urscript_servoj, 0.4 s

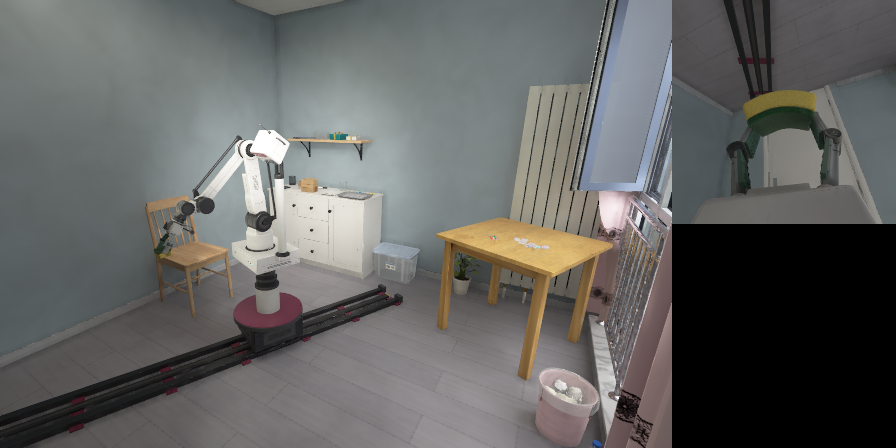R joints -7 6 133 0 54 0, 621 76 863, 58 7 -81, -13 99 0, 71. Torso joints 127. Base. Camera 951 1947 1507, -60 -75 -29, -78 62 0
servoj([-0.1284, 0.1063, 2.3232, -0.0022, 0.9405, -0.0004])
rq_move(111)
set_torso([0.127])
set_base([0.000, 0.000, 0.0000])

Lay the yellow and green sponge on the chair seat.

servoj([0.0108, 0.0429, 2.3888, -0.0148, 0.9297, 0.0099])
rq_move(113)
